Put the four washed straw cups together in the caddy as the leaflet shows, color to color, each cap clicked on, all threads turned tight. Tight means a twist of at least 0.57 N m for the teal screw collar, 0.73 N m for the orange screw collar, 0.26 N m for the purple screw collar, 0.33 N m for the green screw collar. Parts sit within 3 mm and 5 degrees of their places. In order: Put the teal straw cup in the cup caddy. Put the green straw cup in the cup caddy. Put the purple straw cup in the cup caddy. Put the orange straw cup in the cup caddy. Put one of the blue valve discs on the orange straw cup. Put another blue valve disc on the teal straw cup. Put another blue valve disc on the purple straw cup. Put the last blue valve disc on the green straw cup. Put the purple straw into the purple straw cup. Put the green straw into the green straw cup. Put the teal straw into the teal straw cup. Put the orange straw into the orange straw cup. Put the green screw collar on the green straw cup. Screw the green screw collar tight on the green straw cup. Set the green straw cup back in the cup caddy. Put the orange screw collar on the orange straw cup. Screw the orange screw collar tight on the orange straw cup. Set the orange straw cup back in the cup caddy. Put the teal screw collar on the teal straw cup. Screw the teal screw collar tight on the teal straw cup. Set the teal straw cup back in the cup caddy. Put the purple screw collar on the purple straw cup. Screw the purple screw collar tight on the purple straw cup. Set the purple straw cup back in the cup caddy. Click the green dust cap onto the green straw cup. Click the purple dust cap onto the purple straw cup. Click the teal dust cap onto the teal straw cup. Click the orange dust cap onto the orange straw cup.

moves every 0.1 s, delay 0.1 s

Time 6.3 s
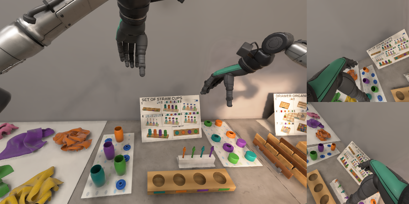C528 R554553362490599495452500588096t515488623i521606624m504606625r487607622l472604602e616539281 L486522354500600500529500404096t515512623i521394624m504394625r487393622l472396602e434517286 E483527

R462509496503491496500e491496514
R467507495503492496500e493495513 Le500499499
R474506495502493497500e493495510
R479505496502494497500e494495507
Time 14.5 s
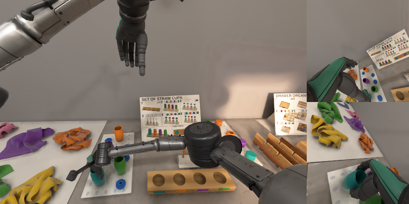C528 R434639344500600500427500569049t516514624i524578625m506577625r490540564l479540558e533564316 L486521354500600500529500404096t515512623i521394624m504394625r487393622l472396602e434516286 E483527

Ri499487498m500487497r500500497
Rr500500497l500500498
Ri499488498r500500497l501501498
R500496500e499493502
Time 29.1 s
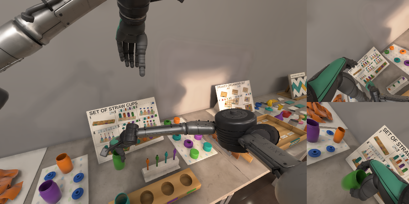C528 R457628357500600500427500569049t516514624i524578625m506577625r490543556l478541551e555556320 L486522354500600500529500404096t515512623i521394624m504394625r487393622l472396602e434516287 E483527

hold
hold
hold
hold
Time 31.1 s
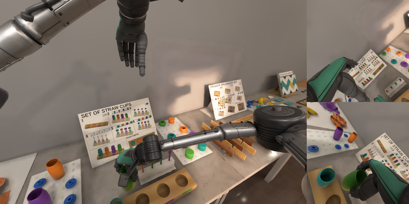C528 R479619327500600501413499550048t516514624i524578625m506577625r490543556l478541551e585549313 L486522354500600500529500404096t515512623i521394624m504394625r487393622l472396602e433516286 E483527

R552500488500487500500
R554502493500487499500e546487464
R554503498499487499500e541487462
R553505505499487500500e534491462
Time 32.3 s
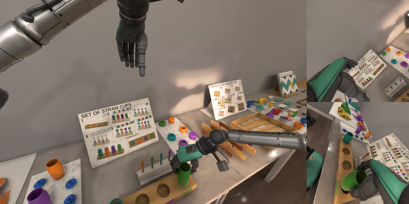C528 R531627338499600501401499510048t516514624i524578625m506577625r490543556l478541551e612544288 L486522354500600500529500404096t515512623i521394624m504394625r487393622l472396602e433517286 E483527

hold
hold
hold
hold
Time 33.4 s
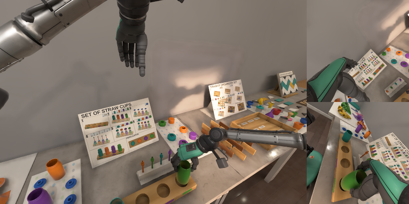C528 R532629341500600502401499510048t516514624i524578625m506577625r490543556l478541551e612545289 L486522354500600500529500404096t515512623i521394624m504394625r487393622l472396602e433517286 E483527

R499512499
R499509500
R499507501
R499506500
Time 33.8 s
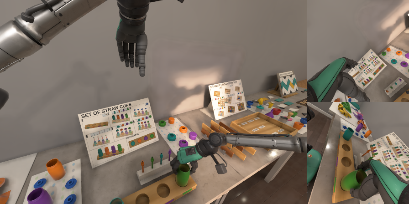C528 R532633341499600504401498510048t516514624i524578625m506577625r490543556l478541551e611546289 L486522354500600500529500404096t515512623i521394624m504394625r487393622l472396602e433517286 E483527

R500504500
Rt500522496i499488499m500488496l500501500
hold
hold
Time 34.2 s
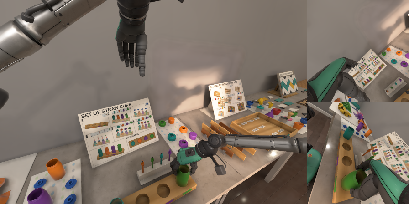C528 R532634341499600504401498510048t515514624i524578625m507577625r490543556l478542551e611546290 L486522354500600500529500404096t515512623i521394624m504394625r487393622l472396602e433517286 E483527

hold
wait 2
R500505500
R500510499
R500510499
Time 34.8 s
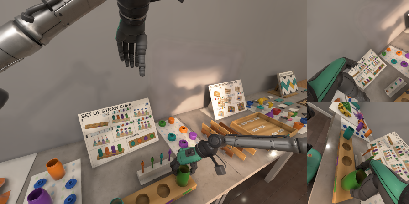C528 R532636341499600504401498510048t515514624i524578626m507577625r490543556l478542551e610547291 L486522354500600500529500404096t515512623i521394624m504394625r487393622l472396602e433517286 E483527

R500508500
R500505500
hold
hold
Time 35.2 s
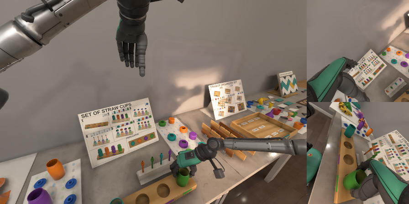C528 R532639341499600504401498510048t515514624i524578626m507577625r490543556l478542551e610548291 L486522354500600500529500404096t515512623i521394624m504394625r487393622l472396602e433517286 E483527

Rt501517498i499492499m500491498
Rt500506500i500497500m500497500
Rt500499500i500501500m500501500
Rt500499500m500501500
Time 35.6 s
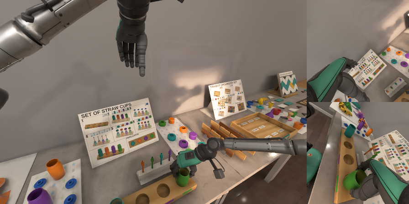C528 R532639341499600504401498510051t515512625i524579626m507578625r490543556l478542551e610548291 L486522354500600500529500404096t515512623i521394624m504394625r487393622l472396602e433517286 E483527

Rt500499500i500502500m500502500
Rt500498500i500502500m500502500
Rt500495500i500506500m500506500r500499501l500499501
Rt500495500i500507500m500507500r500499502
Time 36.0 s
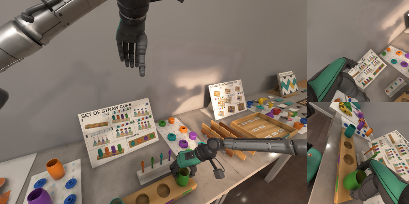C528 R532639341499600504401498510057t515510625i524582626m507581625r490543556l478542551e610548291 L486522354500600500529500404096t515512623i521394624m504394625r487393622l472396602e433517286 E483527

Rt500497500i500505500r500498506l500499504
Rr500499504l501497505
Rr500499507l501498506
hold
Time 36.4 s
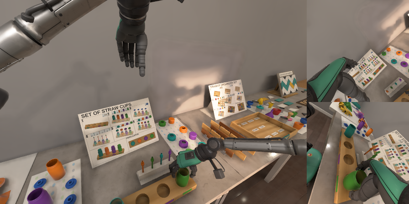C528 R532639341499600504401498510065t515507625i524587626m507586625r490541562l478539556e610548291 L486522354500600500529500404096t515512623i521394624m504394625r487393622l472396602e433517286 E483527

Rr500499503l500501503
Rr500500502l501500502
hold
Rr500500501 E502501
E518506
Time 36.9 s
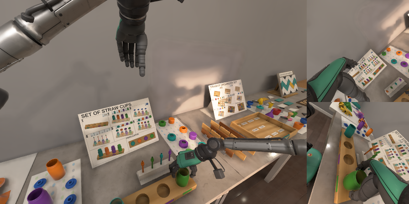C528 R532639341499600504401498510065t515507625i524587626m507586625r490540566l479539560e610548291 L486522354500600500529500404096t515512623i521394624m504394625r487393622l472396602e433517286 E483527

E547516
E580527
E608537
E621541
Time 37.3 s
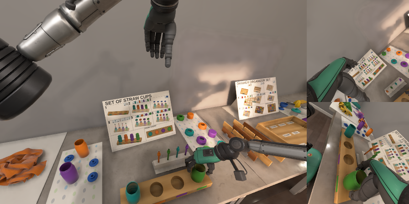C534 R561637327500600504407498537065t515507625i524587626m507586625r490540566l479539560e622546258 L521520353500600500501500400096t515512623i521394624m504394625r487393622l472396602e451515303 E500533

E618540
E597533
E563522
hold
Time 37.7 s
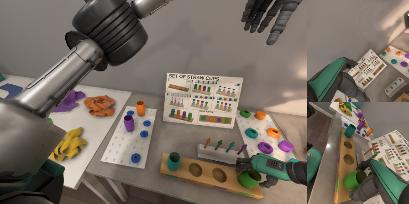C542 R596635292502600504432498574065t515507625i524587626m507586625r490540566l479539560e621543203 L571518333500600500458500409096t515512623i521394624m504394625r487393622l472396602e486512317 E525542

hold
hold
hold
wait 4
Li501500500m501500500r500516501l500505502
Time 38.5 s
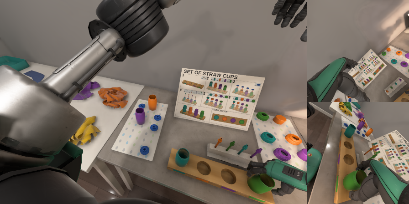C543 R598634288502600504436498577065t515507625i524587626m507586625r490540566l479539560e620543198 L575517330500600500454500411096t515512623i521394624m504394625r487393622l472396602e490512318 E528542

Li502500500r500544493l502529507
Li502500500m502500500r502562465l506558491
Lr503548448l507558463
Lr502520457l505533455
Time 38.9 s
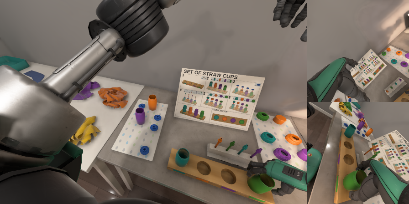C543 R598634288502600504436498577065t515507625i524587626m507586625r490540566l479539560e620543198 L575517330500600500454500411096t515512623i523394624m506394625r489457590l478454594e490512318 E528542

Lr501504481l501507467
Lr500500496l500500489
Lt500499500i501505501m500502500r500500495l500500495
R500495500 L496504502t500493501i501510501m500507500e494500504
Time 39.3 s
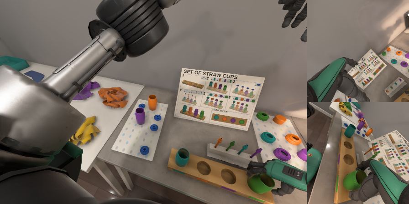C543 R598634288502600504436498577065t515507625i524587626m507586625r490540566l479539560e620543198 L575517330500600500454500411096t515512623i523396625m506394625r490460569l479462562e490512318 E528542

R500488500e500494497 L491509504t500489501i500507501m500512500r500500497e485499509
R500480501 L483517508500501500500t500492501i500505500m500511500e474503516
R499475501 L475524511t500494500i500505500m500505500e464504520
R499477500 L469531514500501500500t500497500i500502500e458506521
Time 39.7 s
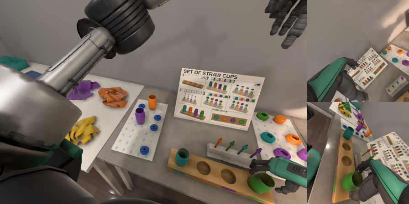C543 R598627288502600504436498577065t515507625i524587626m507586625r490540566l479539560e619540196 L568525333501600501453501412080t515502624i524406626m506406625r490460566l478461560e479513324 E528542

R499482500 L465535516499501500500t500488501i500505501m500505500r500500498l501499498e457516521
R500490500 L464537516499502500500t500497500i500501500m500501500r500500499l501500500e457523519
L464538516t500501500m500501500e457524515
L464538517500501501500r500500501l500500501
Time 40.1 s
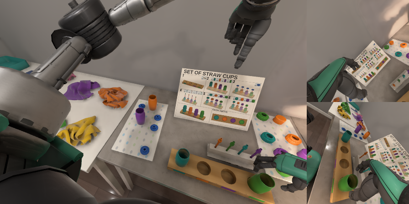C543 R599622288502600504436498577065t515507625i524587626m507586625r490540566l479539560e619540194 L555539339501600500451501413071t515495625i524409626m506408625r490460565l479461559e465519331 E528542

L464537517500502501500
L464537516
L464538516499501500500
L464537516499501500500
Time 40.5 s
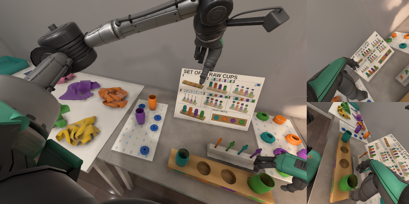C543 R598622288502600504436498577065t515507625i524587626m507586625r490540566l479539560e619539194 L537558347501600500450500414075t515499625i524408626m506408625r490460566l479461560e441532334 E528542

L464537516500502501500
L464538517
L464538517500501500500
L464537516500502500500
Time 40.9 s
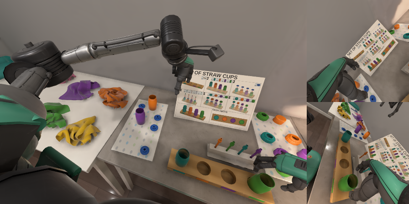C543 R598622288502600504436498577065t515507625i524587626m507586625r490540566l479539560e619539194 L521575354500600500448500415075t515499625i524408626m506408625r490460566l479461560e423540329 E528542

L464537516
L464538516500501500500
L465538516500501500500
L465537517500501500500
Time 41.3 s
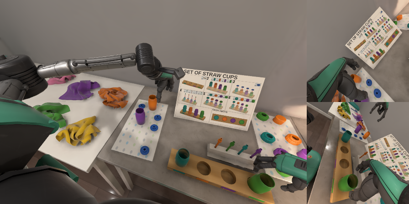C543 R598622288502600504436498577065t515507625i524587626m507586625r490540566l479539560e619539194 L507589361500600500446500416075t515499625i524408626m506408625r490460566l479461560e412543323 E528542

L464537517500501500500
L464538516500502500500
L464537516
L467534515500501500500
